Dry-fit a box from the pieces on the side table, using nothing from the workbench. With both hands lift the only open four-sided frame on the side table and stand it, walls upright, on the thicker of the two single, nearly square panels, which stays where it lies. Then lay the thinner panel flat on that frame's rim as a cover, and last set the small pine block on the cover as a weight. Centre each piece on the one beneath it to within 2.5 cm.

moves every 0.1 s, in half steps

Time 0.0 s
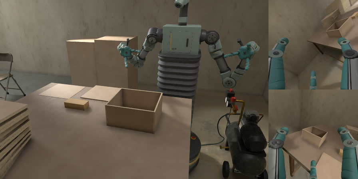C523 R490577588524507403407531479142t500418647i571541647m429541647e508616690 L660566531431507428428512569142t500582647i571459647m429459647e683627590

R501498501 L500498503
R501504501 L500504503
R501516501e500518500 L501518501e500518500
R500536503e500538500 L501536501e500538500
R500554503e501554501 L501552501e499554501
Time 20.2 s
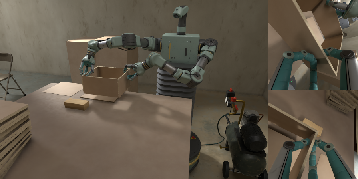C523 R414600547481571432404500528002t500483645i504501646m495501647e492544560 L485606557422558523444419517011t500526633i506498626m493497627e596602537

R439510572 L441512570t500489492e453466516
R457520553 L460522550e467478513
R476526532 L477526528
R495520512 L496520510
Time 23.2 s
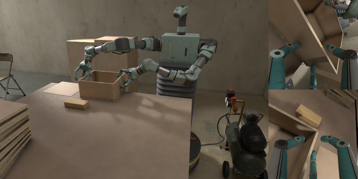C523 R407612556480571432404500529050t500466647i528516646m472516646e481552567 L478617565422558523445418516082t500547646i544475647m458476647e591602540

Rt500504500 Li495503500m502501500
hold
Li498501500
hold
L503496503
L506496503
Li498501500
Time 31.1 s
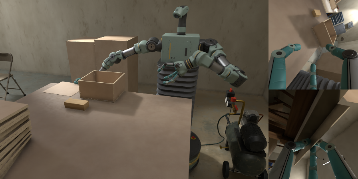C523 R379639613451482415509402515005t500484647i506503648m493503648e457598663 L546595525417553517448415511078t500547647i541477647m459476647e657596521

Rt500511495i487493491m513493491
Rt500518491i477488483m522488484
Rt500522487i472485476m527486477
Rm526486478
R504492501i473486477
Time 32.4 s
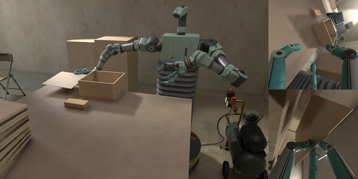C523 R382616613453469417515405527000t500489645i505502646m495503646e451576663 L546595526417553517448415511078t500547647i541477647m459476647e657596521

R566394485499496501500
R586412484499496501500
R603438483
R610456484
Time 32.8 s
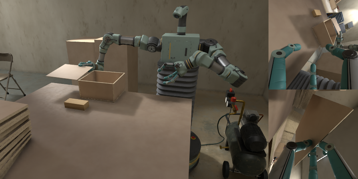C523 R396600609454470416515405526000t500489645i505502646m495503646e449552652 L546595525417553517448415511078t500547647i541477647m459476647e657596521

R614476483
R614488483496496502500
R614496480
R611498480 L503498500
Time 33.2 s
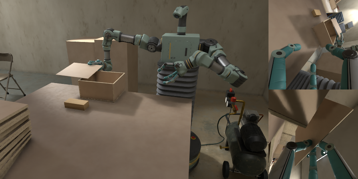C523 R415597606454469416514405527000t500489645i505502646m495503646e450546651 L546595525417553517448415511078t500547647i541477647m459476647e657596521

R611500480499496501500
R612502481
R612502481
R611502480
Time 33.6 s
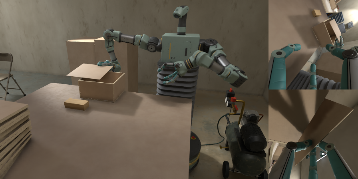C523 R435598602455469416514405527000t500489645i505502646m495503646e450547652 L546595525417553517448415511078t500547647i541477647m459476647e657596521

R610500481499498501500
R607500482
R590500485
R570498489e498540511
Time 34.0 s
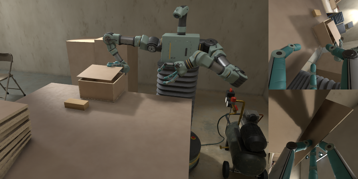C523 R454599598455469416514405527000t500489645i505502646m495503646e448555652 L546595525417553517448415511078t500547647i541477647m459476647e657596521

R541498494e499524510
Re500510508
hold
R503496503499498501500
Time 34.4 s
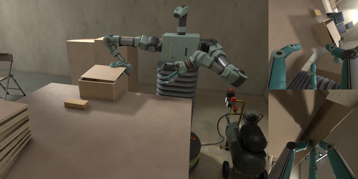C523 R458599597456469416514405527000t500489645i505502646m495503646e449558654 L546595525417553517448415511078t500547647i541477647m459476647e657596521

hold
hold
R504502501494498503500
R506508500489498506500
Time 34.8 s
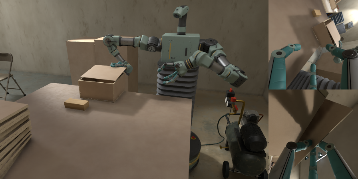C523 R459599597457468416515405528000t500489645i505502646m495503646e449558654 L546595525417553517448415511078t500547647i541477647m459476647e657596521

R504514501489498506500
R504516501490498505500
R503518503
R504518501
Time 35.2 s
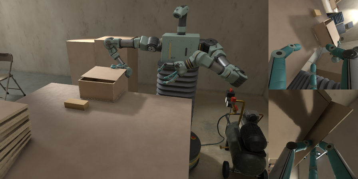C523 R459603597459462417517407534000t500489645i505502646m495503646e449565658 L546595525417553517448415511078t500547647i541477647m459476647e657596521

R504516501
R503516500
R501510501
hold
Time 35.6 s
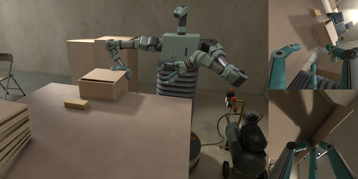C523 R459606597459462417517407534000t500489645i505502646m495503646e450569661 L546595525417553517448415511078t500547647i541477647m459476647e657596521

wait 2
R503496503t500516491i477487481m522488482
Rt500503497i493496492m507497493
Rt500489501i512507499m488507500
Rt500484502i519511501m481511501
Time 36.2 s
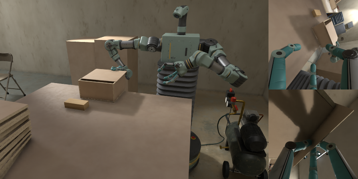C523 R459606597459462417517407534004t500486644i507504645m493504644e450569661 L546595525417553517448415511078t500547647i541477647m459476647e657596521

Rt500483502i519511502m483510502
Rt500492501i512507501
Ri504502500
Rt500501500
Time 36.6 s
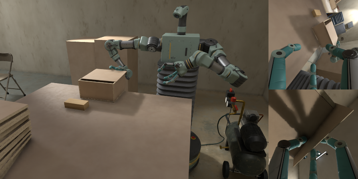C523 R459606597459462417517408534040t500472647i524514646m476514646e450569661 L546595525417553517448415511078t500547647i541477647m459476647e657596521

hold
R503496503
R502496504
R503496506
R505496513
R510496528
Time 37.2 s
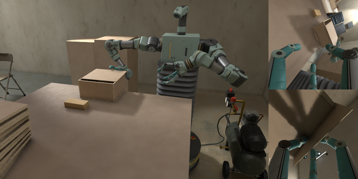C523 R459606598459462417517408534040t500472646i524514646m476514647e450569661 L546595525417553517448415511078t500547647i541477647m459476647e657596521

R511498538503500500500
R512498541507498498500
R506500532515494495500
R498500523524490489500
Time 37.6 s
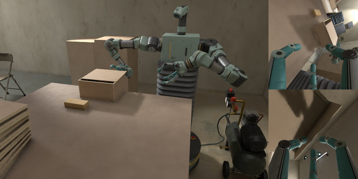C523 R461607604460466415515406530040t500472646i524514646m476514647e449566659 L546595525417553517448415511078t500547647i541477647m459476647e657596521

R491502516531488487500
R486502512535486486500
R488504510536486487500e496426439
R488504510536486487500
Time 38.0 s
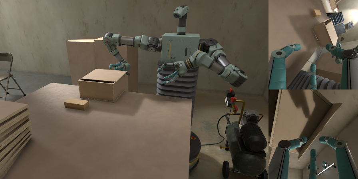C523 R459608606465488407505401511040t500472646i524514646m476514647e448554650 L546595525417553517448415511078t500547647i541477647m459476647e657596521

R491502510533486487500
R490502507529488489500
R493500499521492492500
R494500486
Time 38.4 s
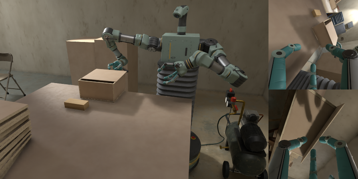C523 R457610607472508404498400492040t500472646i524514646m476514647e449544639 L546595525417553517448415511078t500547647i541477647m459476647e657596521

R493498478504498498500
R493496475
R493496475
R495496473
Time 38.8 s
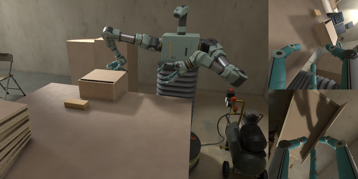C523 R455610602473510404497401490040t500472646i524514646m476514646e449542635 L546595525417553517448415511078t500547647i541477647m459476647e657596521

R495496473
R496496475
R498496482
R500498489
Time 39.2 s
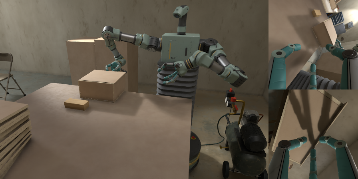C523 R454610598473510404497401490040t500472646i524514646m476514646e450541632 L546595525417553517448415511078t500547647i541477647m459476647e657596521

hold
hold
R503496503
hold
R506494514t500491500i508505500m492504500
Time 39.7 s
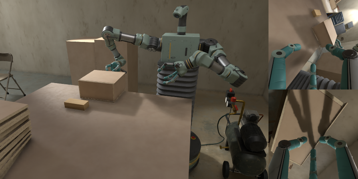C523 R454610597473510404497401490040t500472646i524514646m476514646e450541631 L546595525417553517448415511078t500547647i541477647m459476647e657596521

R511488535t500483500i515509500m485509500
R505474542501504496500t500477500i521512500m479512500
R487452532505510488500t500476500i522513500m478513500
R465432500509514481500
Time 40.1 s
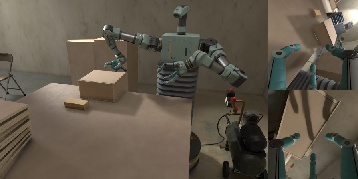C523 R454607603472512405494401489088t500447647i545526647m456526647e451538633 L546595525417553517448415511078t500547647i541477647m459476647e657596521

R445420468512518475500
R434418442512520473500
R429418432512522473500
R433422425512524473500
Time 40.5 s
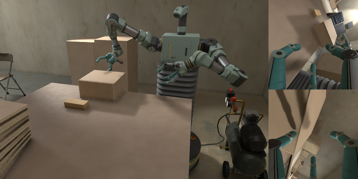C523 R442593595464525410477404483106t500439647i553530647m448530647e463516618 L546595525417553517448415511078t500547647i541477647m459476647e657596522

R437428418509526473500
R445436406505528472500
R456444397499530472500
R469454389495532473500
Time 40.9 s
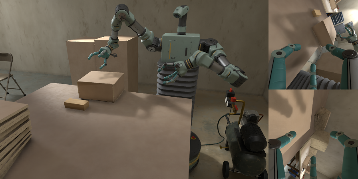C523 R431582579455535418457411485106t500439647i553530647m448531647e482503598 L546595525417553517448415511078t500547647i541477647m459476647e657596521

R481466382492534476500
R491476377488534478500
R499484377486534479500
R504490378485534481500e600520418
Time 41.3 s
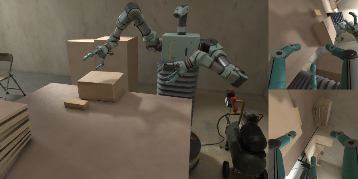C523 R428578557445538426443418501106t500439647i553531647m447531647e501502581 L546595525417553517448415511078t500547647i541477647m459476647e657596521

R505496379484534482500e597528424
R504500387484536482500e588536431
R502506398484536482500e578542436
R496512412484538482500e563546444
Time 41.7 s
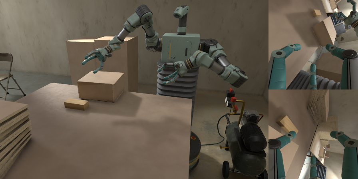C523 R428578536434538436436426522106t500439647i553531647m447531647e517507569 L546595525417553517448415511078t500547647i541477647m459476647e657596521

R490520425487538482500
R485528440487538482500
R481534453488538483500
R479542464488538483500
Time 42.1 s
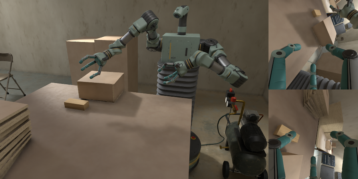C523 R425583524424541449436436543106t500439647i553531647m447531647e525515561 L546595525417553517448415511078t500547647i541477647m459476647e657596521

R475546474491538483500
R474548481491540483500
R471550487491540483500
R471552487489540485500
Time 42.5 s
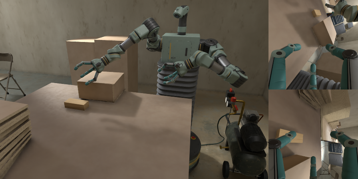C523 R420592520419547466443445561106t500439647i553531647m447531647e525525555 L546595525417553517448415511078t500547647i541477647m459476647e657596521

R470552488489538485500
R470552488491538483500
R470550488491538483500
R470550488491540483500
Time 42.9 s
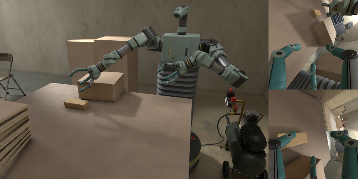C523 R414602518417554483455455577106t500439647i553531647m447531647e521537551 L546595525417553517448415511078t500547647i541477647m459476647e657596521

R471552487489540485500
R470550488489538485500
R471548487489536485500
R476542491491532486500
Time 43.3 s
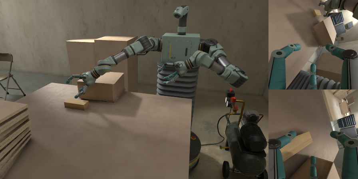C523 R409612515421561499471464589106t500439647i553531647m447531647e513551550 L546595525417553517448415511078t500547647i541477647m459476647e657596521

R481532494494526489500
R490520499495516493500
hold
R503498503499502499500
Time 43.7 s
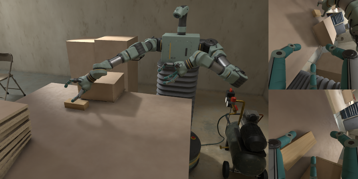C523 R406617514425565506480468593106t500439647i553531647m447531647e505559552 L546595525417553517448415511078t500547647i541477647m459476647e657596521

R503496503
hold
hold
hold
hold
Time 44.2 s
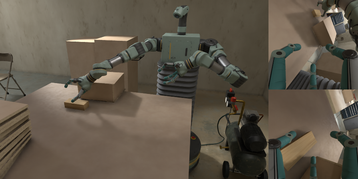C523 R406617514425566506480468593106t500439647i553531647m447531647e505559552 L546595525417553517448415511078t500547647i541477647m459476647e657596521

hold
R502496507
hold
hold
hold
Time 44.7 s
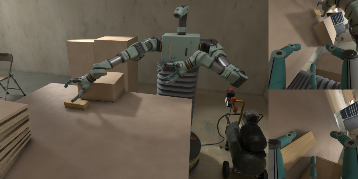C523 R406617514425566506480468593106t500439647i553531647m447531647e505559552 L546595525417553517448415511078t500547647i541477647m459476647e657596521

R503512503
R503526503
R503540506
R500542506
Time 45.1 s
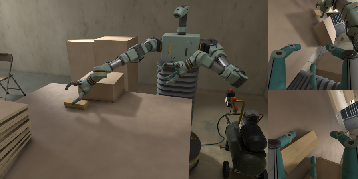C523 R406622514425565506480468593106t500439647i553531647m447531647e504562552 L546595525417553517448415511078t500547647i541477647m459476647e657596521

R502540507
R502534504
R504520504
hold
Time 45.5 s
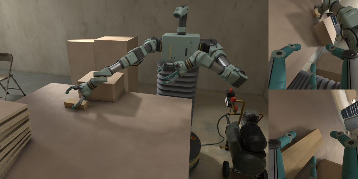C523 R406628515425566506480468593106t500439647i553531647m447531647e504567552 L546595525417553517448415511078t500547647i541477647m459476647e657596521

hold
hold
hold
Rt500520500m514492500
Rm513492501
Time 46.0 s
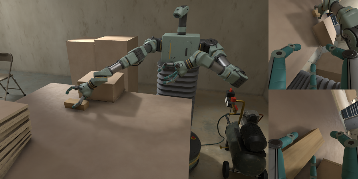C523 R406629515425566506480468593093t500450647i553531647m454527647e504567552 L546595525417553517448415511078t500547647i541477647m459476647e657596521

Rm511493501
Rm510494501
Rt500507498m510494500
Rt500509497m510494500
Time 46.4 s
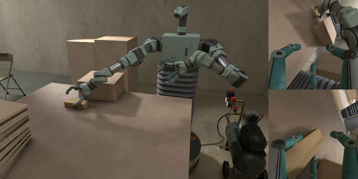C523 R406629515425566506480468593081t500459646i553531647m463522648e504567552 L546595525417553517448415511078t500547647i541477647m459476647e657596521

Rt500510497m511493499
hold
Rt500506499
Rt500505501
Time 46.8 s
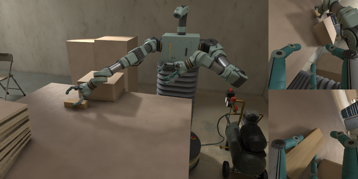C523 R406629515425566506480468593079t500460646i553531647m465524649e504567552 L546595525417553517448415511078t500547647i541477647m459476647e657596521

Rt500503502
hold
hold
R503496503
hold
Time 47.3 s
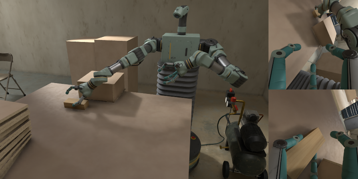C523 R406628514425566506480468593079t500458648i553531647m467523649e504567552 L546595525417553517448415511078t500547647i541477647m459476647e657596521

Re493516502
Re500528500
hold
Re503536500
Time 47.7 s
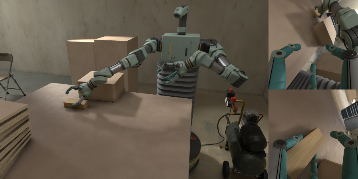C523 R406628514425566506480468593079t500458648i553531647m467523649e505569552 L546595525417553517448415511078t500547647i541477647m459476647e657596521

Re506538503
Re503542503
Re497538503
Re497536506
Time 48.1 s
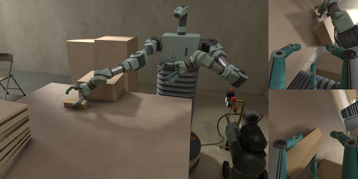C523 R406628514425566506480468593079t500458648i553531647m467523649e506575552 L546595525417553517448415511078t500547647i541477647m459476647e657596521

Re496538507
Re493538507
R502496504e489538509
Re488536510
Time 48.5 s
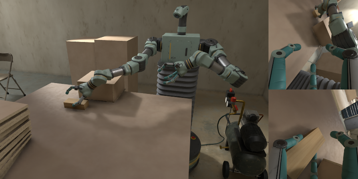C523 R406628514425566506480468593079t500458648i553531647m467523649e507581552 L546595525417553517448415511078t500547647i541477647m459476647e657596521

Re488536513
Re489534515
Re484534515
Re482534516
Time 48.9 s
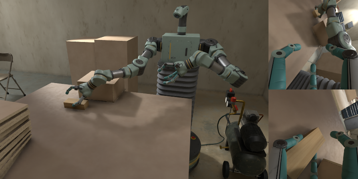C523 R406628514425566506480468593079t500458648i553531647m467523649e506587554 L546595525417553517448415511078t500547647i541477647m459476647e657596521

Re478532518
Re477530519
Re475526521
Re473524521
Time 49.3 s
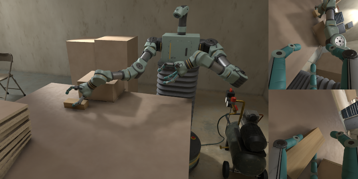C523 R406628514425565506480468593079t500458648i553531647m467523649e504593557 L546595525417553517448415511078t500547647i541477647m459476647e657596521

Re473522521
Re470520521
Re468516523
R502496504e466512523
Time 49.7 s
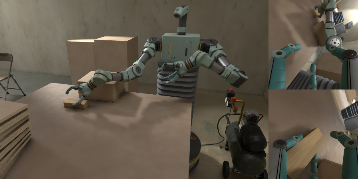C523 R406628514425565506480468593079t500458648i553531647m467523649e500598561 L546595525417553517448415511078t500547647i541477647m459476647e657596521

R503492506e467508518
R503472506e476496508
R502446504
R502414504
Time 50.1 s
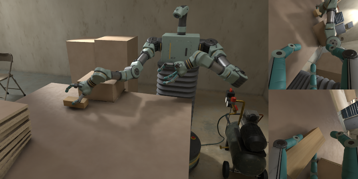C523 R406623514425566506480468593079t500458648i553531647m467523649e496599563 L546595525417553517448415511078t500547647i541477647m459476647e657596521

R503396503
R506388503
R504388504
R507390510
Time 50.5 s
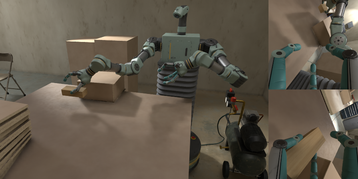C523 R406605515425566506480468593079t500458648i553531647m467523649e496591560 L546595525417553517448415511078t500547647i541477647m459476647e657596521

R512392517
R524396527
R536406544
R551426563
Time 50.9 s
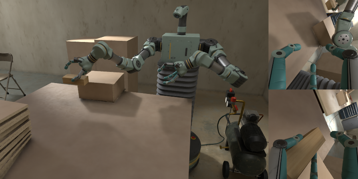C523 R410587520425565506480469593079t500458648i553531647m467523649e499585557 L546595525417553517448415511078t500547647i541477647m459476647e657596521

R560448577
R567472586
R570488592
R572500596e565550495
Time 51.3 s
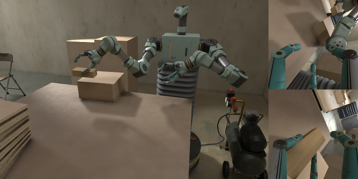C523 R421582535424565505479469593079t500458648i553531647m467523649e509592555 L546595525417553517448415511078t500547647i541477647m459476647e657596521

R572502596
R569506591
R566508585501500499500
R558514578
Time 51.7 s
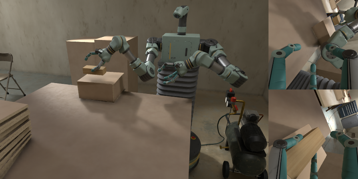C523 R434584551424565505479469593079t500458648i553531647m467523649e521598554 L546595525417553517448415511078t500547647i541477647m459476647e657596521

R552516570
R542518558
R533516544
R519508526
